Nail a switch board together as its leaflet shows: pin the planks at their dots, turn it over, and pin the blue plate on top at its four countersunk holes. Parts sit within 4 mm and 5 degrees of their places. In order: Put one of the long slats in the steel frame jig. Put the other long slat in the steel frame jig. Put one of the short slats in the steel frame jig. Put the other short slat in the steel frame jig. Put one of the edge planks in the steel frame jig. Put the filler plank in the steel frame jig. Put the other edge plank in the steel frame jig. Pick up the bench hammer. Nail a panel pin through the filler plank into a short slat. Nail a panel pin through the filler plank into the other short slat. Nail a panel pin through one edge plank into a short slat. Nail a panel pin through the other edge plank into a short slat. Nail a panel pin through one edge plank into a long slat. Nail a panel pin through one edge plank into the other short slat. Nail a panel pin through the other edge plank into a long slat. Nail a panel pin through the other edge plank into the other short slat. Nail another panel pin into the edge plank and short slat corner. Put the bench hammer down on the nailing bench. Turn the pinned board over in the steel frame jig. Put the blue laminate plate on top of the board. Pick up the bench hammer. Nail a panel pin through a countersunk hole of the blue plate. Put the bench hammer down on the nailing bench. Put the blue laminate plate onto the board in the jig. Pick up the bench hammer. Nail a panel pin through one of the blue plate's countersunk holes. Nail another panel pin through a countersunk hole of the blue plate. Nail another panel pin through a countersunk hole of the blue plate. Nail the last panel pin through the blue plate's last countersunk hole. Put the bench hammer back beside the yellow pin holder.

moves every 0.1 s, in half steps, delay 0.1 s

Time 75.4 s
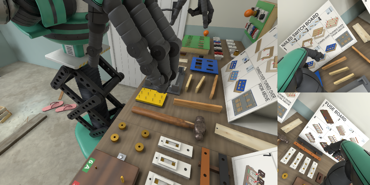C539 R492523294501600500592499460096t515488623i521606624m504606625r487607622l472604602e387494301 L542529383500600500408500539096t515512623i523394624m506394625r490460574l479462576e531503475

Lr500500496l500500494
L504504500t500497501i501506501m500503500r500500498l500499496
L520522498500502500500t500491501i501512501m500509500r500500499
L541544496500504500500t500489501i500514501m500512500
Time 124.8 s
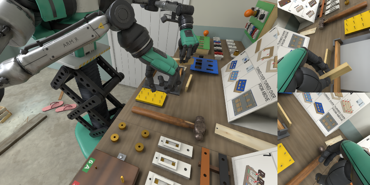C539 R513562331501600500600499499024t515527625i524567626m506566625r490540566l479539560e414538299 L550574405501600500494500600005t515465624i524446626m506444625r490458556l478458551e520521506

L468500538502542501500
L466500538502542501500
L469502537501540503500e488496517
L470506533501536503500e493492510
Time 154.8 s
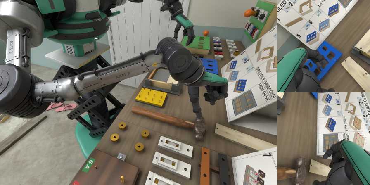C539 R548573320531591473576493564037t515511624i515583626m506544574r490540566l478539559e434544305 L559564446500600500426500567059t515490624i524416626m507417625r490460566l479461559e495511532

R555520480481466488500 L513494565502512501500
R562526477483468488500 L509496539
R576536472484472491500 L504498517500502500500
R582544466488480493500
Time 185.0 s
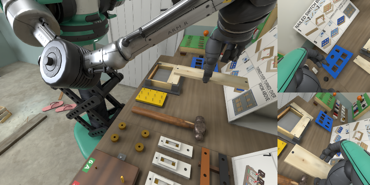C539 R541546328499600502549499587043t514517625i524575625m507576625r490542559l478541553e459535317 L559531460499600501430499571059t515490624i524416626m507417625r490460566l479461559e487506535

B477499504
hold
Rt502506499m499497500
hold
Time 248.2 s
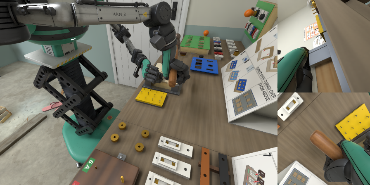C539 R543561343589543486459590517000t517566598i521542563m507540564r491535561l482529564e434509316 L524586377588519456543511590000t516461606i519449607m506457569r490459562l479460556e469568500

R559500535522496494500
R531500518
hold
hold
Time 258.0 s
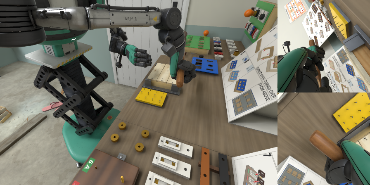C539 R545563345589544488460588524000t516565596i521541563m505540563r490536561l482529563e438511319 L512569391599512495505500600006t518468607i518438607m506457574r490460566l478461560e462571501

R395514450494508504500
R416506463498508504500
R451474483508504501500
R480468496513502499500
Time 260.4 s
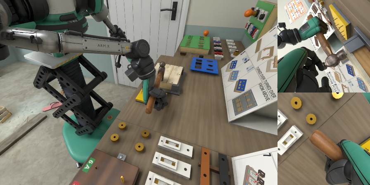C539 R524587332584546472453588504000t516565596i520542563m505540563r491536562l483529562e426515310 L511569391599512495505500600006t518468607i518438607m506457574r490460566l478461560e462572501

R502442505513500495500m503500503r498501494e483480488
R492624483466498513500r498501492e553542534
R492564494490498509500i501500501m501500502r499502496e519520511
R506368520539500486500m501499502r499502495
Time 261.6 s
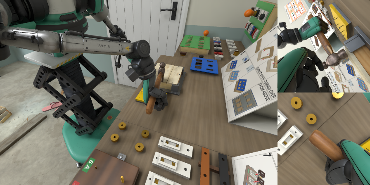C539 R524587331584547472452588504000t516565596i520542563m505540563r490536561l483529563e427515310 L511568391599512495505500600006t518468607i518438607m506457574r490460566l478461560e462572501

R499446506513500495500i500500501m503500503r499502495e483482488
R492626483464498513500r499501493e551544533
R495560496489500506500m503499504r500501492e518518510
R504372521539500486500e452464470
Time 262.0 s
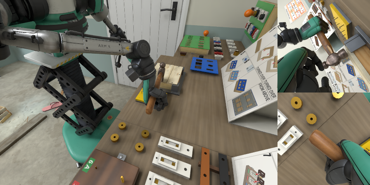C539 R524588331584546472453588504000t516565596i520542563m505540563r490536561l482529562e427514310 L511568391599512495505500600006t518468607i518438607m506457574r490460566l478461560e462571501

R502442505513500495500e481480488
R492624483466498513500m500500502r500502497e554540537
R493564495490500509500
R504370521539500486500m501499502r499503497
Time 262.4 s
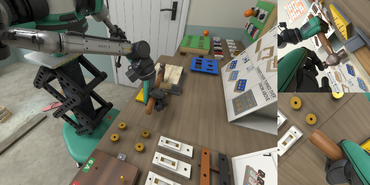C539 R524588332584547472452588505000t516565596i521542563m505540563r491536561l483529562e427514310 L511568391599512495505500600006t518468607i518438607m506457574r490460566l478461560e462572501

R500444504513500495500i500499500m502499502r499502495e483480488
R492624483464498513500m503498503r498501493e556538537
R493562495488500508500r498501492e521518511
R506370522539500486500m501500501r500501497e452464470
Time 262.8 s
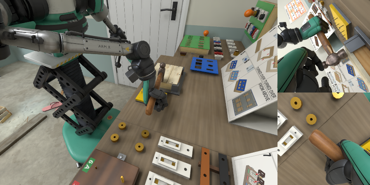C539 R524588331584547472452588504000t516565596i521542563m505540563r490536561l482529562e427514311 L511568391599512495505500600006t518468607i518438607m506457574r490460566l478461560e462571501

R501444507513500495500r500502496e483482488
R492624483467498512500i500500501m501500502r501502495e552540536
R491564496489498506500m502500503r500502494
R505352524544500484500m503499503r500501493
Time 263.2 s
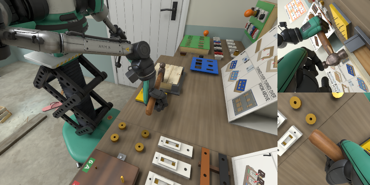C539 R524588331584547472453588505000t516565596i521542563m505540563r491536561l483529562e427514311 L511568391599512495505500600006t518468607i518438607m506457574r490460566l478461560e462571501

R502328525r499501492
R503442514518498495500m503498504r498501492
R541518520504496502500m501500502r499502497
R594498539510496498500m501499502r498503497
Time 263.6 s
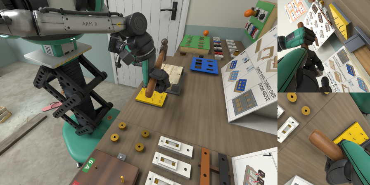C539 R525567335588544481460589522000t516565596i521542563m505540563r491536561l483529562e420510307 L511568391599512495505500600006t518468607i518438607m506457574r490460566l478461560e462571501

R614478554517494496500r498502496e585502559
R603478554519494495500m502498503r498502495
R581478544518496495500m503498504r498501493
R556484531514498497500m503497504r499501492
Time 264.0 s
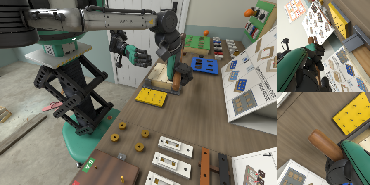C539 R547564345589543488461588528000t516565596i521542563m505540563r490537561l482530563e436511317 L512569391599512495505500600006t518468607i518438607m506457574r490460566l478461560e462571501

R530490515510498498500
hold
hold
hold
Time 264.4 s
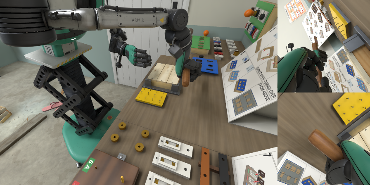C539 R553563348590543490462588530000t516565596i521542563m505540563r490537561l482529563e442512323 L512569391599512495505500600006t518468607i518438607m506457574r490460566l478461560e462571501

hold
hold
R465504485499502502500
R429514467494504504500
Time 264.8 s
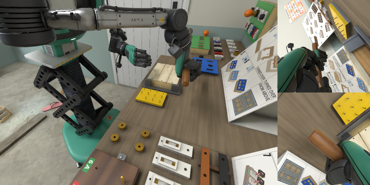C539 R552563348590542490462588530000t516565596i521542563m505540563r490537561l482529563e441512323 L512569391599512495505500600006t518468607i518438607m506457574r490460566l478461560e462571501

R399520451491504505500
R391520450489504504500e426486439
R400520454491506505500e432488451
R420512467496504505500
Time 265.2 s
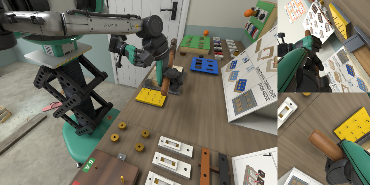C539 R533567338589543483461590521000t516565596i521542563m505540563r490537561l482529563e429511312 L512569391599512495505500600006t518468607i518438607m506457574r490460566l478461560e462571501

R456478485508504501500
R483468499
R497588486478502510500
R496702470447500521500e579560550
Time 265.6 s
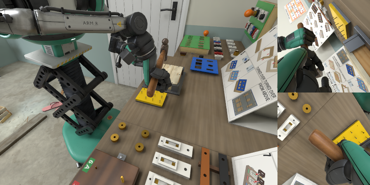C539 R525565335588543481462590521000t516565596i521542563m505540563r490536561l482529562e420509307 L512569391599512495505500600006t518468607i518438607m506457574r490460566l478461560e462571501

R497572492487500510500m500501501r500502498
R503364523541500487500r500503497
R497440507513500495500m501501502r500503497
R492622483467498512500m502500502r500502495e556540537
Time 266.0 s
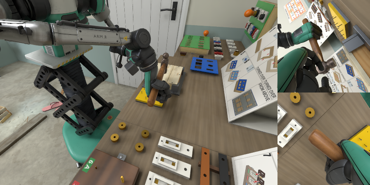C539 R526570334588543479460590519000t516565596i521542563m504541563r490537562l482530563e423511308 L513569391599512495505500600006t518468607i518438607m506457574r490460566l478461560e462571501

R496562494490498509500i500499500m503499503r499502494
R509350524544500484500r499501493
R502328525545502482500m503499503r498501492
R500440515518498495500i500500501m501499502r499501496
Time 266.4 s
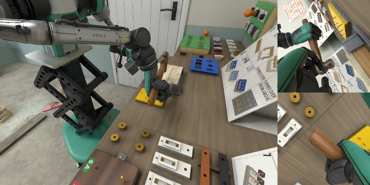C539 R526567335588543480461590521000t516565596i521542563m505540562r490537561l483530563e423511308 L513569391599513495505500600006t518468607i518438607m506457574r490460566l478461560e462571501

R538514519504496502500r499502495
R592494538510494498500
R612478553517496496500m502498503r499501493e584500558
R604474552519496495500
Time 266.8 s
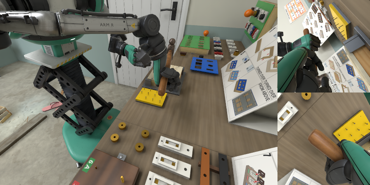C539 R537566340589543485461589523000t516565596i521542563m505540563r490537561l482529563e427510311 L512569391599512495505500600006t518468607i518438607m506457574r490460566l478461560e462571501

R577476543517496496500m503497504r499501492
R553480530514496497500
R528488516
hold
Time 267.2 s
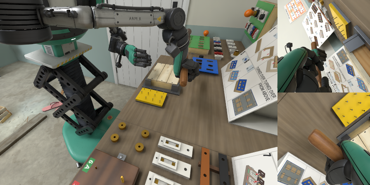C539 R552562348590542490462588529000t516565596i521542563m505540562r490537561l482529562e441511322 L512569391599512495505500600006t518468607i518438607m506457574r490460566l478461560e462571501

hold
hold
hold
hold
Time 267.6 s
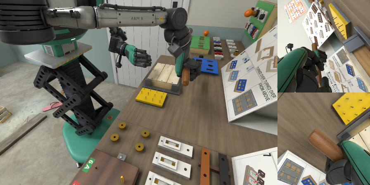C539 R552562348590542490462588529000t516565596i521542563m505540562r490537561l482529562e441511323 L512569391599512495505500600006t518468607i518438607m506457574r490460566l478461560e462571501

R484498506502502501500 L487504475t500499500i500502501
R468502514497504501500 L473510447t500500499i500501500
R448506523492508503500 L457516418t500499499i500502499m500499498r500499498l501500498
R435506528489510504500 L449522406t500499500i500501500m500499501r500499500l501500500
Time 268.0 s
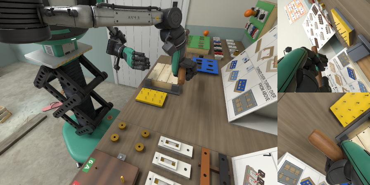C539 R549563350590542487463589526000t516565596i521542563m505540562r490537561l482529562e440511322 L509570385599512495505500600005t518468606i518439608m506457574r490460566l478461560e461574496

R429508532489512506500 L450536404499500502500t500499500i500502500m500499500r500500499l500500499e478528405
R431508533489512506500e495476496 L456550415m500500502r500500501l500500501
R440508528489510504500e500480500 L472568444t500499499m500501500l500500499
R450504524492508503500e498488499 L486578477i500501499m500500498r500500499
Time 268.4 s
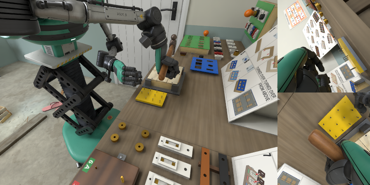C539 R535565356587542475462591519000t516565596i521542563m505540562r490537561l482529562e438507320 L500578366599513495505500600003t518467606i518440608m506456574r490460565l479461559e456580478

R462504518497508503500 L495570496t500500501i500501500m500500501r499500500l500500501
R472500514499506502500 L499550502t500499500i500502499m500500499r500500499l500500499
R483500508 L500526500i500501500m500500498r500500498
Lt500500501i500499500m500500501r500500501l500500501
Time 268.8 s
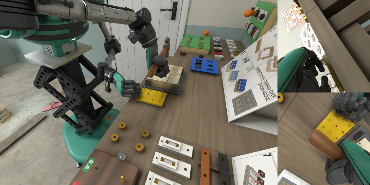C539 R528566359586541468462591515000t516565596i521542563m505540562r490537561l482529562e438505320 L499591365599513495505500600002t518466606i518441607m506457573r490460565l479461559e453581475

Lt500500501i500499501
L499498502
hold
L502500501
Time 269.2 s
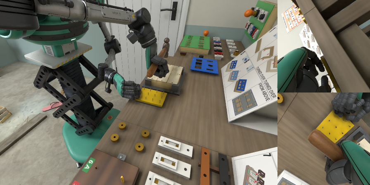C539 R528566359585541468461591515000t516565596i521542563m505540562r490537561l482529562e438505320 L499591365599513495505500600002t518466607i518440608m506457574r490460566l478461560e453581476

L507502499
L510502498
L509502500
hold
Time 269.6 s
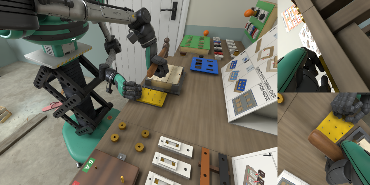C539 R528566359585541468461591515000t516565596i521542563m505540562r490537561l482529562e438505320 L500592364599513495505500600002t518466607i518440608m506457574r490460566l478461560e453581475

L502500501
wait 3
Lt500495500i500505500
hold
Li501505500
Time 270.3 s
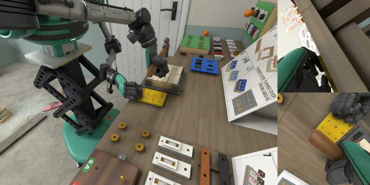C539 R528566359585541468461591515000t516565596i521542563m505540562r490537561l482529562e438505320 L501592364599513495505500600001t518465607i518441608m506457574r490460566l478461560e454581475

Li501505500
hold
Lt500497500
Lt500499499i500501499m500500499r500500499l501500499
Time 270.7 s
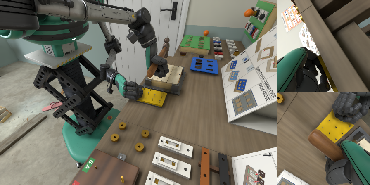C539 R528566359585541468461591515000t516565596i521542563m505540562r490537561l482529562e438505320 L501592364599513495505500600000t518461607i519448608m506457574r490460566l478461560e454581475

Lm500500498r500500498l501500498
Lm500500497r500500497
Lt500499499i500502499l500500498
Lm500500498
